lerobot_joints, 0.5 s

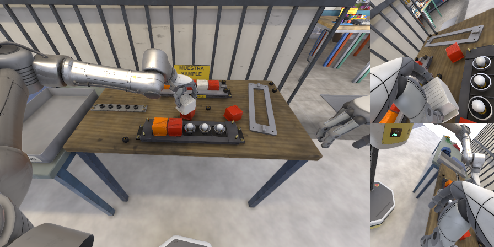R joints 76 105 -60 130 141 -66 -52, 418 -320 1111, 0 0 -100, 0 100 0, 59, tips 12 13 134, 26 88 135, 7 88 135, -11 44 71. L joints 80 61 -84 119 56 -47 49, 652 108 997, 7 -1 -100, -77 64 -6, 57, tips 13 -14 134, 26 -87 135, 7 -87 135, -11 -46 60. Torso joints 708. Base. Head 11 46. Camera 134 14 1407, 68 13 -72, 18 -98 0
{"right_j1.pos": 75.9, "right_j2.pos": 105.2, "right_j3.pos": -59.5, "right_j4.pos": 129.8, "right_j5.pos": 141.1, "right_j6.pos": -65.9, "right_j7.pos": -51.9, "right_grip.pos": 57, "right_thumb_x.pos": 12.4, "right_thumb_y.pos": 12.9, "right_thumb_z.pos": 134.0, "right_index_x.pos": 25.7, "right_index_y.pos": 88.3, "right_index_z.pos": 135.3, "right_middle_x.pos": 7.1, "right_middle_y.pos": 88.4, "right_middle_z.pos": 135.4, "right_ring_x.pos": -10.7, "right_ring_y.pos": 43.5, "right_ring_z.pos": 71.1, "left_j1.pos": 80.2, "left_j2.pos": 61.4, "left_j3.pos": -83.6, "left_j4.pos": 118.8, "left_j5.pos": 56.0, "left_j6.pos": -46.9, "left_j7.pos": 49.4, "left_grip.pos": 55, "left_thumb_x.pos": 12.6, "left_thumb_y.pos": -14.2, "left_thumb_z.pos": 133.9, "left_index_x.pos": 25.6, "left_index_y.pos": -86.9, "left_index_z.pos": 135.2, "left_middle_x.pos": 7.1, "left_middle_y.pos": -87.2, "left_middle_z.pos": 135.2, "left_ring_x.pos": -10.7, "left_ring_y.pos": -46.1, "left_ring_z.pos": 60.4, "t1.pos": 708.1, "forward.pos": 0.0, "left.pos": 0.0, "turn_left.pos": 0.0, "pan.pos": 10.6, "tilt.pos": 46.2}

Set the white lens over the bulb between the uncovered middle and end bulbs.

{"right_j1.pos": 75.9, "right_j2.pos": 105.3, "right_j3.pos": -59.5, "right_j4.pos": 129.8, "right_j5.pos": 141.2, "right_j6.pos": -66.0, "right_j7.pos": -51.9, "right_grip.pos": 57, "right_thumb_x.pos": 12.1, "right_thumb_y.pos": 12.2, "right_thumb_z.pos": 133.9, "right_index_x.pos": 25.7, "right_index_y.pos": 88.0, "right_index_z.pos": 135.3, "right_middle_x.pos": 7.1, "right_middle_y.pos": 88.4, "right_middle_z.pos": 135.4, "right_ring_x.pos": -11.3, "right_ring_y.pos": 43.1, "right_ring_z.pos": 71.3, "left_j1.pos": 79.1, "left_j2.pos": 51.2, "left_j3.pos": -81.9, "left_j4.pos": 124.3, "left_j5.pos": 40.9, "left_j6.pos": -72.7, "left_j7.pos": 82.1, "left_grip.pos": 41, "left_thumb_x.pos": 13.6, "left_thumb_y.pos": -33.2, "left_thumb_z.pos": 131.9, "left_index_x.pos": 24.7, "left_index_y.pos": -78.2, "left_index_z.pos": 134.4, "left_middle_x.pos": 6.7, "left_middle_y.pos": -78.6, "left_middle_z.pos": 133.4, "left_ring_x.pos": -10.7, "left_ring_y.pos": -45.9, "left_ring_z.pos": 60.6, "t1.pos": 707.7, "forward.pos": 0.1, "left.pos": -0.1, "turn_left.pos": 0.0, "pan.pos": 10.6, "tilt.pos": 46.2}
